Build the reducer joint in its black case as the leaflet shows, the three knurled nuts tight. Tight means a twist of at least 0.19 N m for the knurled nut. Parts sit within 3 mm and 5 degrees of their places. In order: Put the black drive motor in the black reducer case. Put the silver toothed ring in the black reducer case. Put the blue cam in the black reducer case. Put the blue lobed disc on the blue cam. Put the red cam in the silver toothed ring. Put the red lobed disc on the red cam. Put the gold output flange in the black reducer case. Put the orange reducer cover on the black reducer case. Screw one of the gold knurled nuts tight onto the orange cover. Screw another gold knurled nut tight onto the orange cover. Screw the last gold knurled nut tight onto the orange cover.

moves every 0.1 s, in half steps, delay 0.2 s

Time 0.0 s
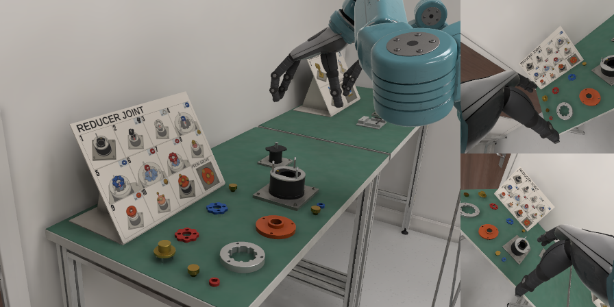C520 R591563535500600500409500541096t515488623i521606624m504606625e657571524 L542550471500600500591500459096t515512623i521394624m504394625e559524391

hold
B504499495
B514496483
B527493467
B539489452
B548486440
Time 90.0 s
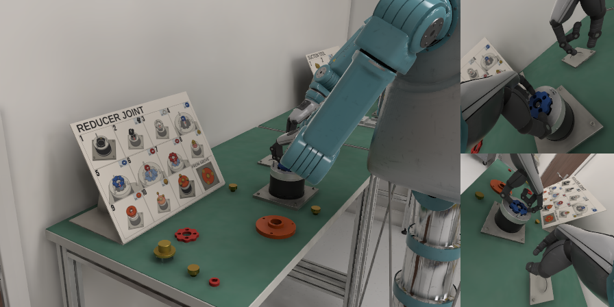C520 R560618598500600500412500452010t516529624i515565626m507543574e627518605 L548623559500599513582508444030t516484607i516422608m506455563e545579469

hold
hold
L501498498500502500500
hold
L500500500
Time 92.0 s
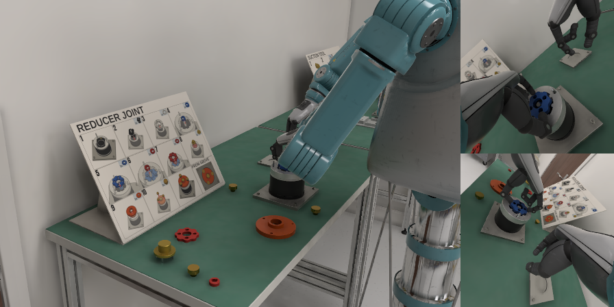C520 R560618598500600500412500452010t516529624i515565626m507543574e627518605 L548622559500599513580507440031t517484608i516422609m506454563e544578468

L500484500t499504504i500498502m500501505
L500480500497500500500m500500506
L502476501494500501500m500500506
L500468503488500499500m500500505
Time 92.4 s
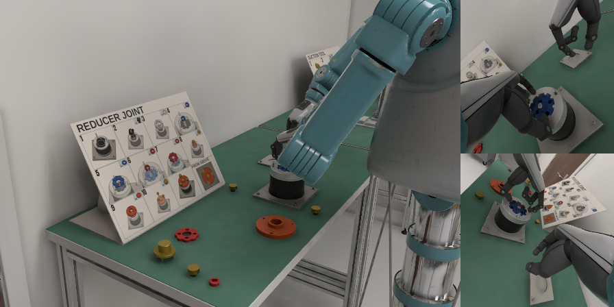C520 R560618598500600500412500452010t516529624i515565626m507543574e627518605 L548620559500599513580507440036t516488611i516419613m506456566e543578468

L499460504483498500500m500501505
L500466503484500501500
L502476501489500502500e493488527
L500488500
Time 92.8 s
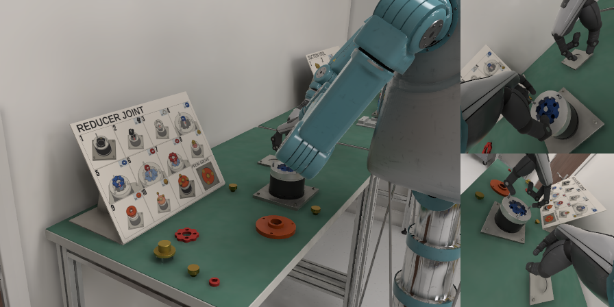C520 R560618598500600500412500452010t516529624i515565626m507543574e627518605 L548613559500600504580502440036t516488611i516419612m506456573e543577474

L500496500
L500500500498500499500
hold
hold
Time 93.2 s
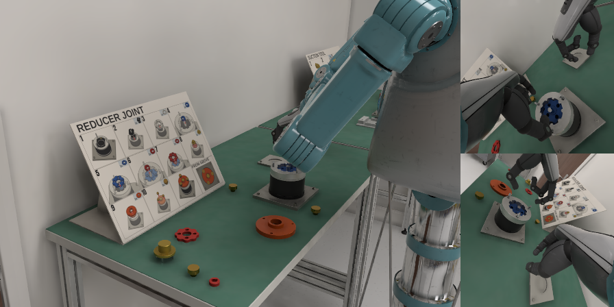C520 R560618598500600500412500452010t516529624i515565626m507543574e627518605 L548611559500600500580501440036t516488611i516419612m506456574e542576476

L494502488500502500500t500497496i500503496
L486506471500506500500t501491495i501508496
L473512444502512501500t500495499i500501500
L464516423502518501500t500498500i500502499m500500499
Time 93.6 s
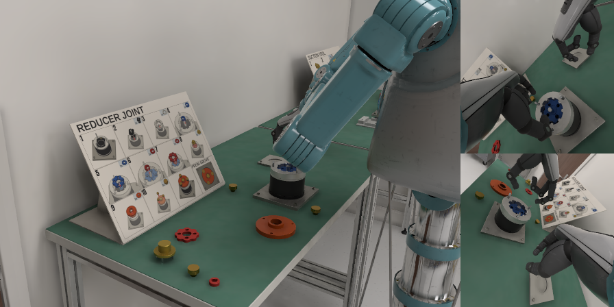C520 R560618598500600500412500452010t516529624i515565626m507543574e627518605 L547611556500600500579500439030t516485608i516423609m506456574e541575473

L457518408500520500500t500498498i500501498m500500501
L455520404500522500500t500499498m500500501e454456382
L456520403500522500500t500498498i500504499e455442383
L456520403500520500500t501496500i501505500e463432386
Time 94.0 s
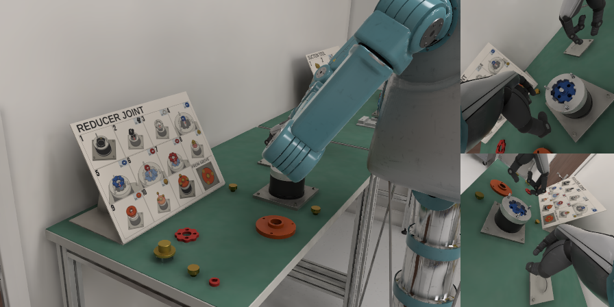C520 R560618598500600500412500452010t516529624i515565626m507543574e627518605 L539614541499600501571501430025t516481607i516425608m506456574e532570450

L456520403500520500500e470422393
L455520404500522500500t500499500i500501500m500500499
L455520404500522500500t500501500
L455520404501522498500t500502500i500501500
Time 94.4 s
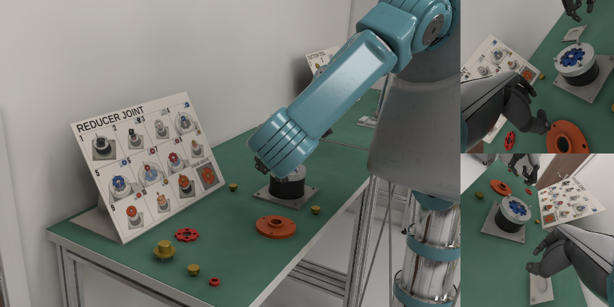C520 R560618598500600500412500452010t516529624i515565626m507543574e627518605 L530618520499600501559502419020t517477607i517430607m506456575e525554428

L455520404501520498500t500499499i500503499m500500499
L455518404502520501500t500499500i500501500m500500501
L455518404502522501500t500498500i500499500m500500501
L457518408500520500500
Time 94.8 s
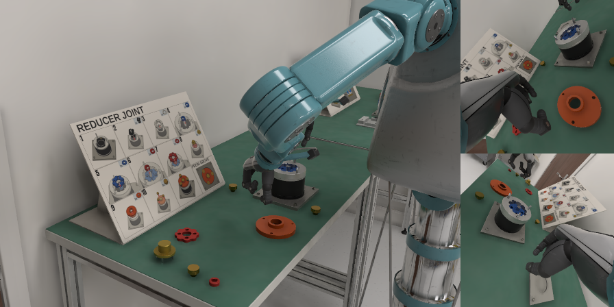C520 R560618598500600500412500452010t516529624i515565626m507543574e627518605 L520622500499600502546502411019t517478606i517431607m506456573e523535414

L466516427501516498500
L478512448501512498500
L483508458500510500500
L482506460500508500500
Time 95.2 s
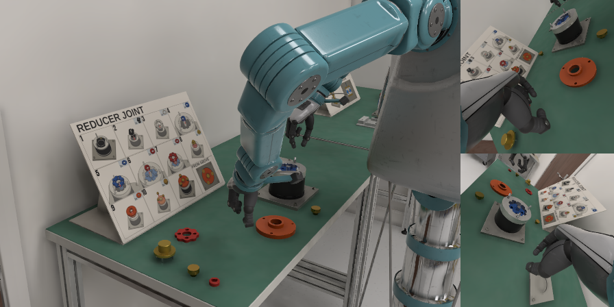C520 R560618598500600500412500452010t516529624i515565626m507543574e627518605 L512626483499600503533503406019t517477606i517430607m506456574e523524411

L484508464500508500500
L488508472503508500500
L490506476500506500500e517510483
L491508471497504500500e525518476
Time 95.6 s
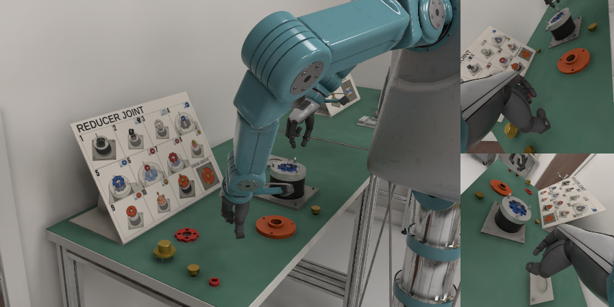C520 R560618598500600500412500452010t516529624i515565626m507543574e627518605 L508628475499600503527503404019t517477606i517429607m506456574e525523408

L489508480500504500500
L483500476499504502500
L487502474
L487502476502504501500
